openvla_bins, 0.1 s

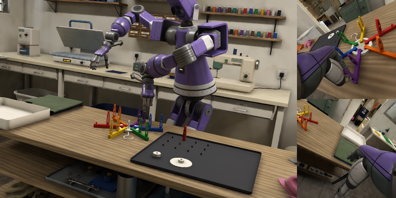R -302 -202 2007, -9 97 22, -56 13 -82, 96, tips 15 -12 123, 21 106 124, 4 106 125, -13 107 122. L -22 57 1661, -10 97 20, -15 -22 96, 0, tips 14 -35 124, 16 -55 125, 6 -45 63, -10 -38 59. Base. Camera 489, 9 -97 -22

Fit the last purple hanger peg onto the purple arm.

128 128 128 128 128 128 255 128 128 128 128 128 128 128 128 128 128 128 128 128 125 127 128 128 128 0 128 128 128 128 128 128 128 128 128 128 128 128 128 128 128
